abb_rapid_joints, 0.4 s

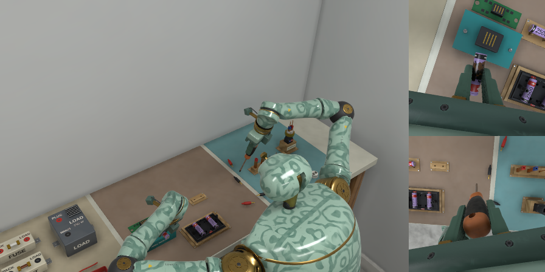R joints 151 54 -108 121 -104 106 -158, 453 -231 276, 29 1 -96, 14 -99 3, 33. L joints 109 54 -93 129 -137 102 45, 481 204 112, 35 0 -94, 1 -100 1, 17. Torso joints 230. Base. Camera -365 853 1373, 56 -56 -61, -70 -72 2
T_ROB_R: MoveAbsJ [150.8,54.1,-108.2,120.8,-103.9,105.5,-158.5], vmax, fine, tool0;
T_ROB_R: g_MoveTo 32.8;
T_ROB_L: MoveAbsJ [109.0,53.6,-92.7,129.0,-136.9,101.6,45.3], vmax, fine, tool0;
T_ROB_L: g_MoveTo 16.8;
Set_torso [230.2];
Set_base [0.0,0.0,0.0];

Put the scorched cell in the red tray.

T_ROB_R: MoveAbsJ [150.8,54.0,-108.2,120.8,-104.0,105.6,-158.5], vmax, fine, tool0;
T_ROB_R: g_MoveTo 0.0;
T_ROB_L: MoveAbsJ [108.5,69.5,-92.4,123.1,-134.3,97.6,31.8], vmax, fine, tool0;
T_ROB_L: g_MoveTo 0.0;
Set_base [-0.1,0.1,0.0];
